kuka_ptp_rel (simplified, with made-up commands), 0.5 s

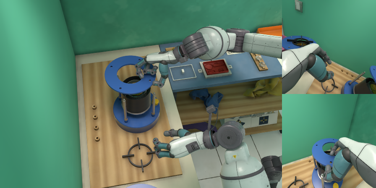R joints 68 48 -26 119 33 -87 82, 778 -280 1079, 36 36 -86, 80 -59 9, 26, tips 25 27 133, 25 90 136, 9 55 79. L joints 76 28 -49 124 13 -92 116, 745 -11 1079, 49 -59 -64, -77 -64 1, 29, tips 22 -33 153, 30 -83 155, 6 -83 155. Torso joints 443. Base. Camera 852 490 2049, -3 -59 -81, -100 7 -1

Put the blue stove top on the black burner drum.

R: PTP_REL {A1 -0.62, A2 -2.25, A3 -1.91, A4 2.30, A5 -3.18, A6 -2.04, A7 2.32}
R: GRIP(10.5)
R: SET_thumb({thumb_x 1.2, thumb_y -0.3, thumb_z 0.9})
R: SET_index({index_x 0.5, index_y -1.1, index_z -0.7})
R: SET_middle({middle_x 0.0, middle_y 0.9, middle_z -0.6})
L: PTP_REL {A1 -0.03, A2 0.05, A3 0.03, A4 0.01, A5 0.03, A6 0.04, A7 0.00}
L: GRIP(29.0)
